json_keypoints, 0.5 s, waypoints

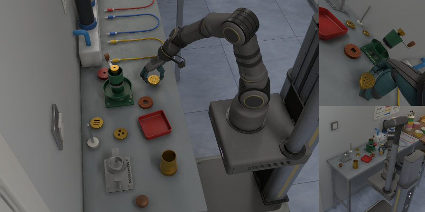R 376 -229 29, 0 0 -100, 100 6 0, 43, tips 13 9 105, 18 64 105, 3 64 105. Base. Camera 495 753 1118, -9 -61 -79, -99 16 -1
{"arm": {"points": [376.4, -228.9, 148.8, 345.2, -231.0, 28.7, 407.7, -227.4, 28.8], "thumb": [13.0, 9.1, 104.6], "index": [17.6, 64.4, 105.1], "middle": [3.0, 64.1, 105.2]}, "base": [0.0, 0.0, 0.000]}

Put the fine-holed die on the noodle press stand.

{"arm": {"points": [417.1, -139.5, 210.8, 393.3, -141.1, 90.8, 441.1, -138.3, 90.8], "thumb": [13.9, 27.1, 102.5], "index": [17.0, 53.0, 103.2], "middle": [3.3, 57.9, 103.9]}, "base": [0.1, 0.0, 0.000]}
